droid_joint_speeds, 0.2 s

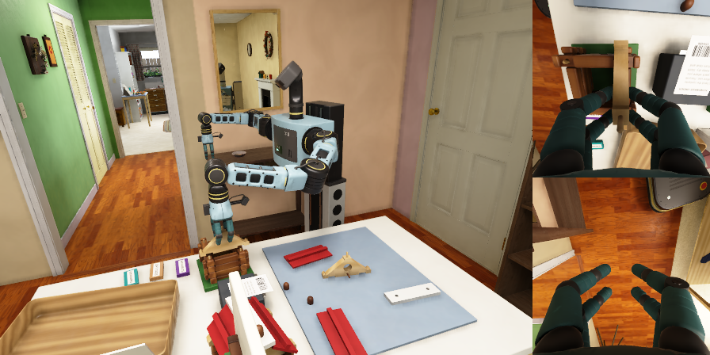R joints 96 109 -88 108 90 -98 -76, 310 -539 160, 0 0 -100, 26 96 0, 26, tips 18 -21 131, 19 21 131, -19 22 131, -19 -21 131. L joints 79 47 -65 68 -102 102 99, 569 352 157, 0 -2 -100, 15 99 -2, 11, tips 18 13 130, 19 -14 131, -19 -13 131, -19 14 130. Torso joints 657. Base. Camera 831 1173 674, -43 -83 -36, -88 48 -5

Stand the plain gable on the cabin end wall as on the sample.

[0.00, 0.00, 0.00, 0.00, 0.00, 0.00, 0.00, 0.76, 0.000, 0.000, 0.000, 0.000, 0.000, 0.000, 0.000, 0.000, 0.000, 0.000, 0.000, 0.000, -0.05, 0.00, -0.01, -0.02, -0.01, -0.06, -0.03, 1.00, 0.000, 0.000, 0.000, 0.000, 0.000, 0.000, 0.000, 0.000, 0.000, 0.000, 0.000, 0.000, 0.000, 0.000, 0.000, 0.00]
